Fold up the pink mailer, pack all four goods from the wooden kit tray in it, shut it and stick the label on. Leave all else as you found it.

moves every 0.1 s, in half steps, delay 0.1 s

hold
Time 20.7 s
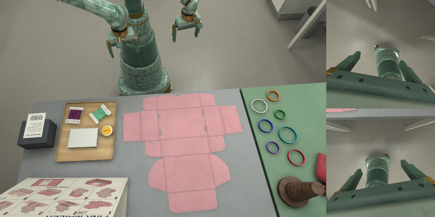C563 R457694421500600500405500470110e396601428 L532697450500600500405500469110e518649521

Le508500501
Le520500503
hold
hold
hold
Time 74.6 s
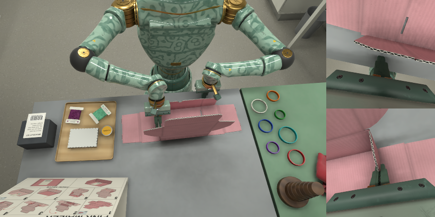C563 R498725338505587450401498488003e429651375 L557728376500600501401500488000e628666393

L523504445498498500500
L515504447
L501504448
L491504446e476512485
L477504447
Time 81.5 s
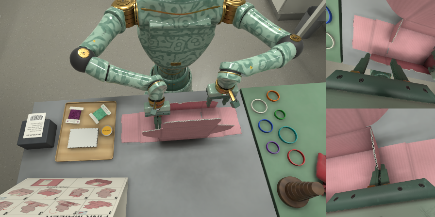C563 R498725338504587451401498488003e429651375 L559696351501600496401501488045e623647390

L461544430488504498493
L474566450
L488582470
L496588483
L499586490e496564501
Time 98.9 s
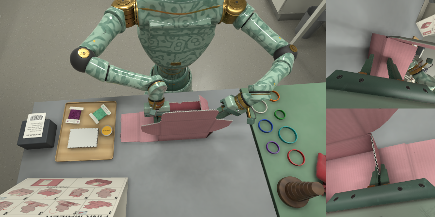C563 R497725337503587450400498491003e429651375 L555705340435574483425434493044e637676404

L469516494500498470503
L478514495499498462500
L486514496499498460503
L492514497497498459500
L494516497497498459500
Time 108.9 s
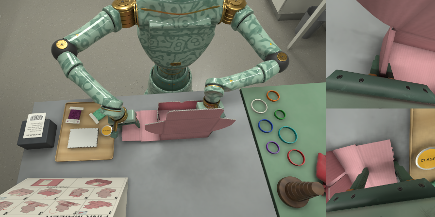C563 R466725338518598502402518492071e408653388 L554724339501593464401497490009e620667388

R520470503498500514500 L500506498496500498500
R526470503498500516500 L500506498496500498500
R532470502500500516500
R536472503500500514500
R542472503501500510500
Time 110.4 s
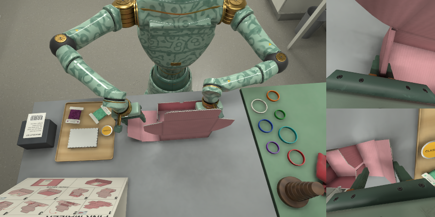C563 R471711339528596502404528492070e405650391 L554724340503593464400500490009e619667387

R448486495500500470460
R447498491495502475473
R447516487492506483472
R445528487490508485500
R447528487490506487500
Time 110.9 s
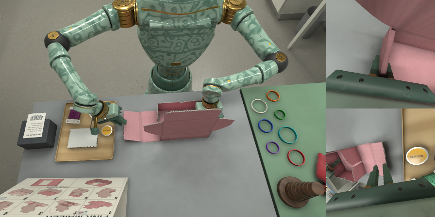C563 R458712336549587499413548493000e396657402 L554724340503593464400500490009e619667387

R467516492493504491500
R488506496
hold
hold
R506536499499500492500
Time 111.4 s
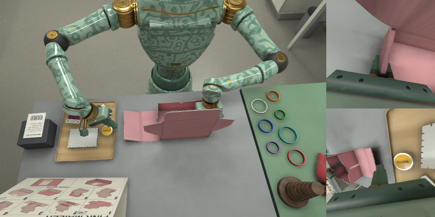C563 R452715335553584494416553493000e394658404 L554724340503593464400500490009e619667387

R516564500500500486500
R536546503e507516491
R554502505501500496500e510496485
R558470505
R550466504
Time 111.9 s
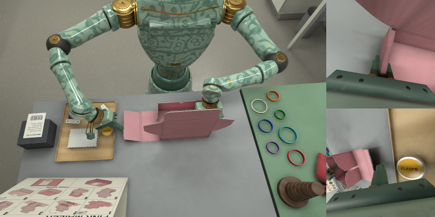C563 R460722336559580494419559493000e396661402 L554724339503593464400500490009e619667387

R544480504
R540500503
R534526502
R528540502
R528524504
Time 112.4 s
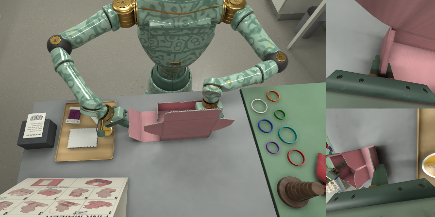C563 R468719336559580493419559493000e398661399 L555724340503593464400500490009e619667388

R532498504
R540476505
R542462505
R536450503
R542452503500500498512e510474487
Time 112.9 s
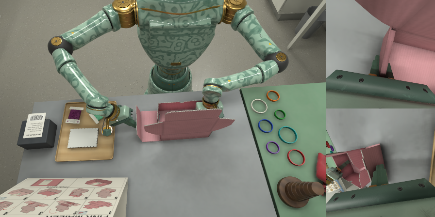C563 R476714337559581494419558493000e400658397 L555724340503593464400500490009e619667388

R548460502501500496500
R552470503501500492515
R556482503502500486500
R560494504500500482512
R560506504
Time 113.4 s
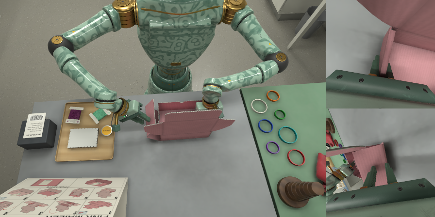C563 R489706338564576495423564494037e404656393 L555724340503593464400500490009e619667387

R554514503500500498505
R544516502498500514500
R533516498496502530504
R522514499493502537500e547450464
R514512500493502539503
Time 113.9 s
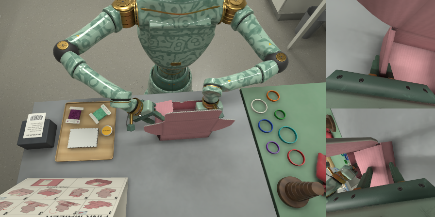C563 R500709339556582493417556493047e413651385 L555724340503593464400500490009e619667387

R508512501493502539500
R506512501493502539500
R504518501491502539500
R504524501489502539493
R502526500487502537500
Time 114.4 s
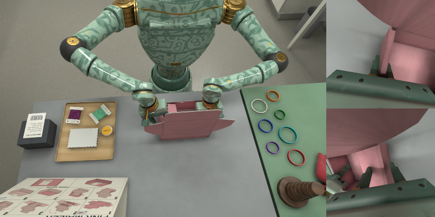C563 R502711339528595485404528492050e424642379 L555724340503593464400500490009e619667387

R498526500486502532486
R494530499483502526500
R492536497482500518500
R491538495481500510500
R491538495481500506495
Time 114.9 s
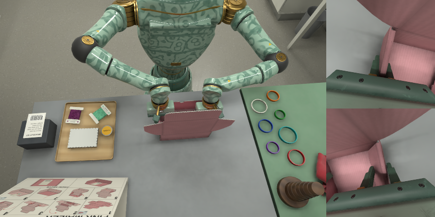C563 R501719338503595469400500491035e436638374 L555724340503593464400500490009e619667387

R488524496487500504500
R484510498495500505488
R482506498
R482508496502500502490
R486508496501500504490
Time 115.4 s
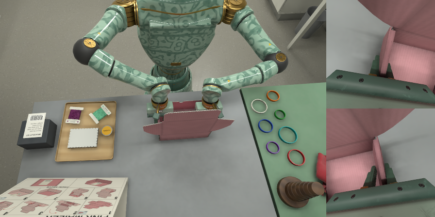C563 R500722338503592462400499491022e435640375 L554724340503593464400499491009e619667387

R488510496501502506490
R488510496501502506491
R490510497501500506492
R490510499501500508500
R490512499501500510504
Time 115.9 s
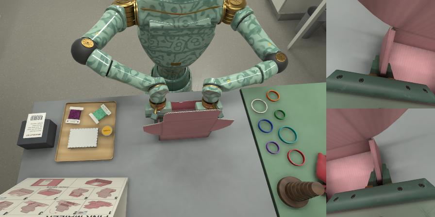C563 R499723337502592462400499492010e435639375 L554724340503593464400499490009e619667387

R490516499
R492516497
R492518499
R492520499
R492526499
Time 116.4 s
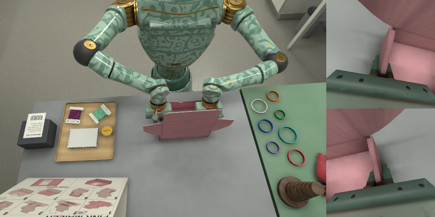C563 R498725337500592462400496491015e436641374 L554724340503593464400499490009e619667387

R492530499
R492528499
hold
hold
hold
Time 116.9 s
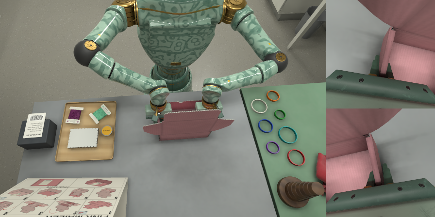C563 R498726338499593464400496491014e436641374 L554724340503593464400499490009e619667387

R496510498496500503516 L502498496496500498521
R498496498 L502492498
R500494498
R502490498494500499500 L502490502
R501472506 L501466508
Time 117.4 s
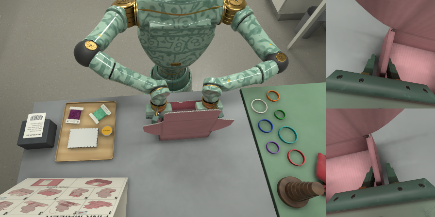C563 R498726337498593463401494491030e437640374 L554724339504593463400500490030e619666387

R500444514e496456514 L498436514
R499420520 L499412520
R497408526502500500500 L505400527
R482410528508500499500 L528408536
R462420525516500498508 L551424545
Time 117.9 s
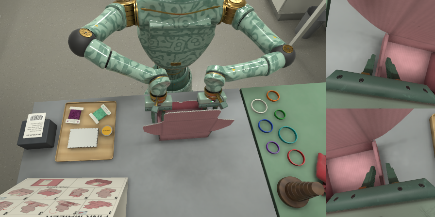C563 R497708342498593463401495491030e432627380 L555704344503592462400500491030e623652389

R437442522522500499500 L574448554506500501500
R415464517526500499513 L587468558510500499500
R401480514526502499500 L595482559512500500500
R399486513526502499512 L595484559512500500505
R401486514526500499500 L597482559512500500500
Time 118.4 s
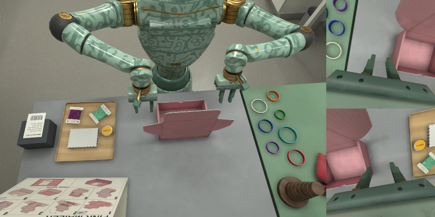C563 R477697346499598481400498491062e414626391 L575694359503594467400500491030e642647408

R408486512524500499507 L595482559512500500508
R422490510520500499500 L597482559512502500500
R443492507516500500500 L597482559512502500504
R469494504 L597484559514500500500
R490498503504502501500 L595484559514500500504
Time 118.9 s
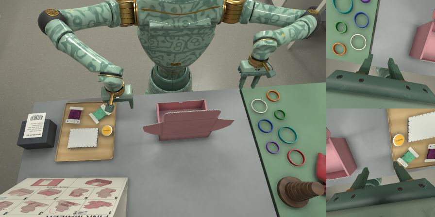C563 R458694348500600499400500491070e405629398 L600689374502597476400500492044e656650434

L596482557512500502500
L592482554510500501500
R500500500 L577486546510500499500
L558490536508502499500
L532496520
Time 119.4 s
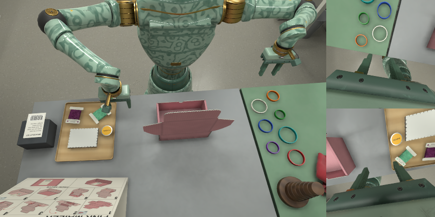C563 R458694348500600500400500492070e405629398 L622685388500599484400499493048e659654455

L511498507502500498503
hold
hold
hold
hold
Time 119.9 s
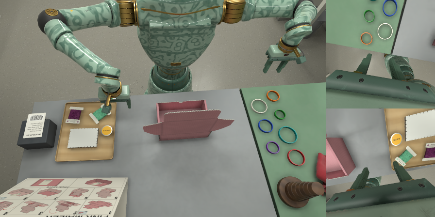C563 R458694348500600500400500492070e405629398 L625685389501599486400500493051e659654456

hold
hold
L502500502
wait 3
R483510504500514500500
R467520506500528500500
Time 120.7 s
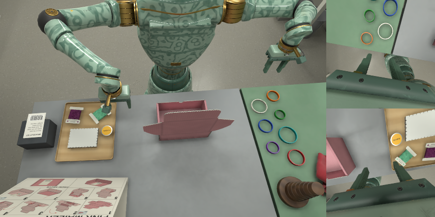C563 R458694348500600500400500493070e405630398 L625685389501599486400500493051e659655456

R457524509500536500500
R457524509500536500500e471528522
R457526507500536500500e473530521
R459526507500536500500e475530521
R459526509500538500500e475532523
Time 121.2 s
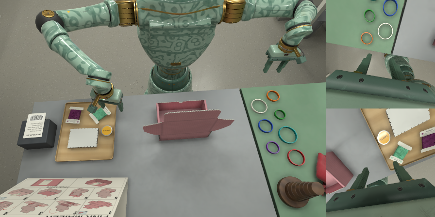C563 R448700350500600500402500521070e399635403 L625685389501599486400500493051e659654456

R457524509500538500500
R457524509500536500500 L500498500
R459526509502536500500
R459526507502536500500
R459524507500536500497e483526520
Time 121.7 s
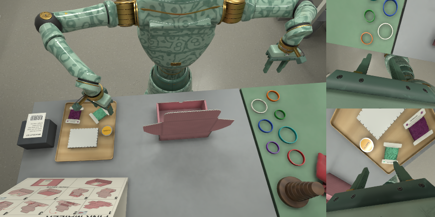C563 R437707352500600500415500552070e393641409 L625685389501599486400500493051e659655456

R459522507500536502500e481528524
R463520507500532502500
R477514505500520500500
hold
hold
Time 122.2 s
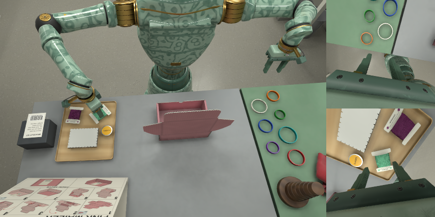C563 R428713353500600500433500574067e390647414 L625685389501599486400500493051e659655456

hold
hold
hold
R499524506
R498550512
R496560512
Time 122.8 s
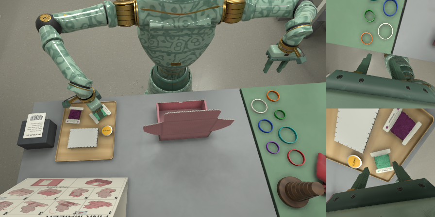C563 R427718354500600500433500574067e389648414 L625685389501599486400500493051e659655456

R497552506
R499540504
R500530502
R500516500
hold
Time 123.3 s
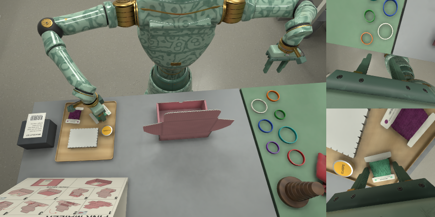C563 R427728355500600500433500574067e389651413 L625685389501599486400500493051e659655456

hold
R500498502500500500479
hold
hold
hold
R500494500
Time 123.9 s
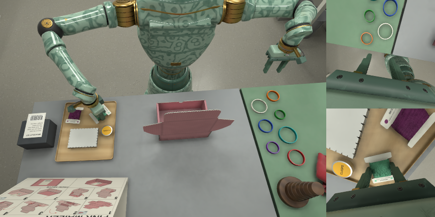C563 R427728355500600500433500574052e389651413 L625685389501599486400500493051e659655456

R500466500498500500492
R502434500498498500500
R504408501500488500500
R512398500502478500500
R542412489502470500500
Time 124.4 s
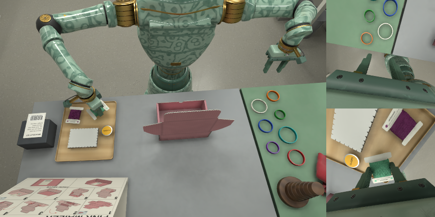C563 R428710355500600499427501569052e389648416 L625685389501599486400500493051e659655456

R573436481502466502500
R596462474502464502500
R607480471500464500500
R610492472500464498500
R610494474498464498500
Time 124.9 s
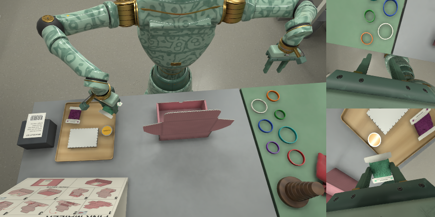C563 R452701348499600500410499543052e401639399 L625685389501599486400500493051e659655456

R613496480498464498500
R614498490498464498500
R615500499500464498500
R614502507500464500500
R614502509498466500500
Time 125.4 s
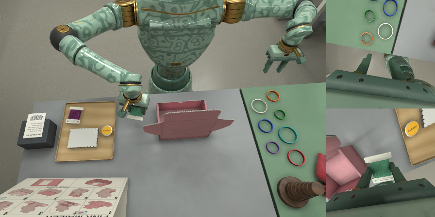C563 R481701347499600500401499512052e419636383 L625685389501599486400500493051e659655456

R614502511498466498500
R614500511500474498500
R614502509500482498500
R614502509
R614502511
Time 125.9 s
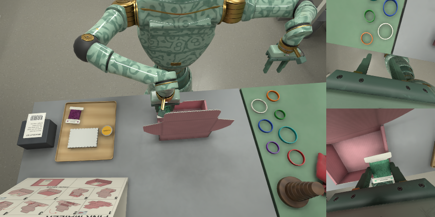C563 R507701349499600500400499492052e438635375 L625685389501599486400500493051e659654456

R612502510
R608502508
R590502507
R566500506
R536500503
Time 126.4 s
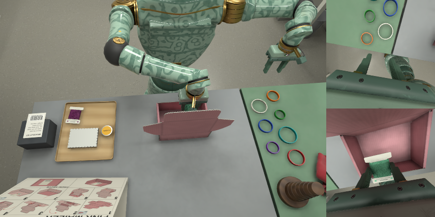C563 R534702352499600500400499492052e463635371 L625685389501599486400500493051e659655456

hold
hold
hold
hold
R499516474
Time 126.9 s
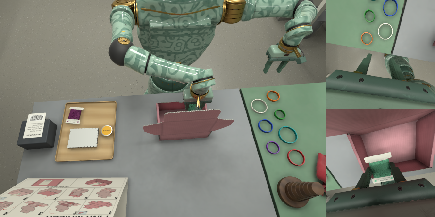C563 R537702352500600500400500492052e468636372 L625685389501599486400500493051e659655456

R498536449
R499562460
R498578484
R498582498
R500576500
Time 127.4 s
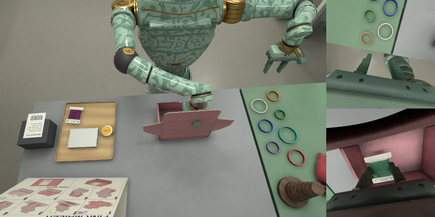C563 R537718345500600500400500492052e470647370 L625685389501599486400500493051e659655456

R500560500
R500544502
R500522502
R500508502500500500514
hold
